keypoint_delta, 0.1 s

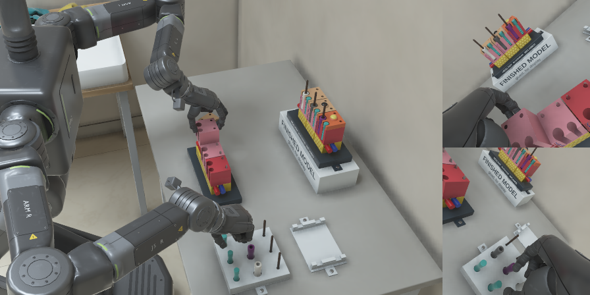R 12 919 687, 1 100 0, 81 -1 59, 14, tips 15 26 124, 15 67 125, 6 44 74, -10 40 66, -22 39 59. L -48 889 1051, 1 100 4, -96 2 -28, 51, tips 15 -14 124, 23 -80 125, 7 -80 125, -10 -43 56, -22 -42 51. Base. Camera 1037, -1 68 73, 100 1 0

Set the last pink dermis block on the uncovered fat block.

R500500500497500497504500503t500500500i500500500m500500501r500500501l500500500 L500531501514499503486499495t501483497i499510499m500509498r500500500l500500500 B500500500
